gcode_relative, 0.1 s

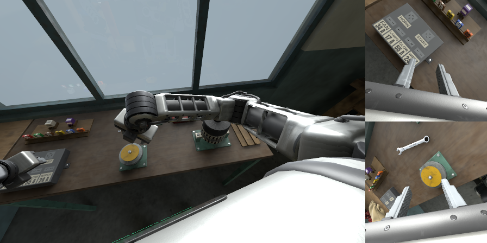R 384 59 966, 33 31 -89, -56 -70 -45, 60. L 410 405 926, 52 27 -81, 45 -89 0, 42. Base. Head -20 52. Camera 110 -26 1343, 58 -21 -79, -34 -94 0

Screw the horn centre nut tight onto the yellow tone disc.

T1 G91 G1 X-0.5 Y0.1 Z-0.3 A0.1 B-0.3 C0.4 S59.9
